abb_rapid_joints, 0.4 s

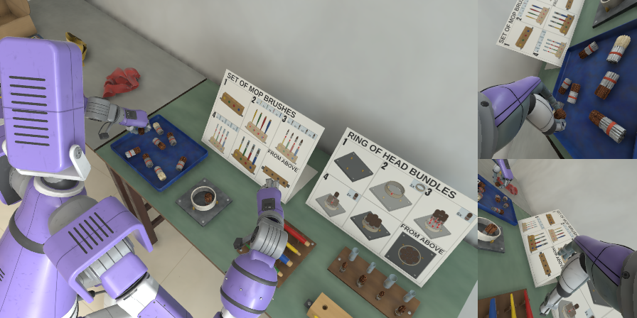R joints 32 55 22 119 85 -64 -37, 497 -314 171, 46 10 -88, 59 71 39, 96, tips 15 -12 123, 21 106 124, 4 106 125, -13 107 122. L joints 113 82 -96 134 -139 54 -152, 463 282 73, 21 31 -93, -84 55 0, 9, tips 15 -29 124, 16 -63 125, 6 -44 68, -10 -40 60. Torso joints 347. Base. Camera 37 -623 1062, 46 43 -78, 69 -72 0
T_ROB_R: MoveAbsJ [32.2,54.9,21.6,118.8,84.9,-63.9,-36.8], vmax, fine, tool0;
T_ROB_R: g_MoveTo 96.0;
T_ROB_R: Set_thumb [15.0,-12.1,123.1];
T_ROB_R: Set_index [21.1,105.7,124.2];
T_ROB_R: Set_middle [4.0,106.3,125.3];
T_ROB_R: Set_ring [-12.5,106.7,121.6];
T_ROB_L: MoveAbsJ [112.8,82.2,-96.3,133.8,-138.6,53.8,-152.3], vmax, fine, tool0;
T_ROB_L: g_MoveTo 9.4;
T_ROB_L: Set_thumb [15.4,-28.7,123.9];
T_ROB_L: Set_index [15.9,-62.5,125.0];
T_ROB_L: Set_middle [6.3,-43.7,67.8];
T_ROB_L: Set_ring [-10.0,-40.4,59.5];
Set_torso [346.9];
Set_base [0.0,0.0,0.0];

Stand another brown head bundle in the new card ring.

T_ROB_R: MoveAbsJ [31.9,54.6,21.4,118.6,84.7,-63.7,-37.2], vmax, fine, tool0;
T_ROB_R: Set_thumb [14.9,-12.0,123.1];
T_ROB_R: Set_index [21.1,105.6,124.3];
T_ROB_R: Set_ring [-12.6,106.7,121.6];
T_ROB_L: MoveAbsJ [121.3,73.5,-91.8,129.3,-109.5,55.4,-151.3], vmax, fine, tool0;
T_ROB_L: g_MoveTo 0.0;
T_ROB_L: Set_thumb [16.9,-42.0,120.3];
T_ROB_L: Set_index [17.5,-50.1,121.2];
T_ROB_L: Set_middle [6.3,-43.7,64.1];
T_ROB_L: Set_ring [-10.0,-41.4,57.5];
Set_torso [350.1];
